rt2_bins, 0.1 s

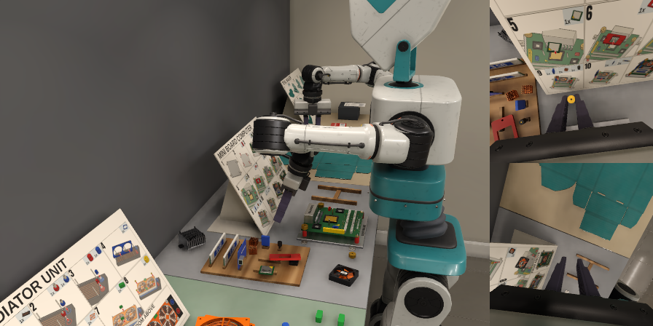R 370 -310 168, 0 0 -100, -97 -23 0, 26. L 404 46 48, 34 -1 -94, 0 -100 1, 18. Base. Camera 82 1303 722, 30 -88 -36, -95 -31 -3

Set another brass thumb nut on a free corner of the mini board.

0 128 128 128 128 128 128 203 124 124 137 123 131 145 255 128 128 128
